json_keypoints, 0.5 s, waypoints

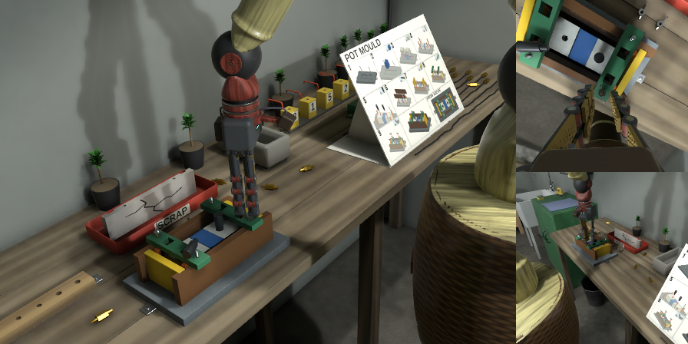R 500 70 135, 1 0 -100, 15 -99 0, 26. Camera 144 901 693, 32 -81 -49, -94 -33 -7
{"arm": {"points": [498.8, 70.2, 254.7, 496.4, 93.1, 134.7, 503.3, 47.7, 134.7]}}

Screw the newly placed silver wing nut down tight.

{"arm": {"points": [499.9, 69.8, 233.7, 497.0, 92.5, 113.7, 503.9, 47.0, 113.7]}}
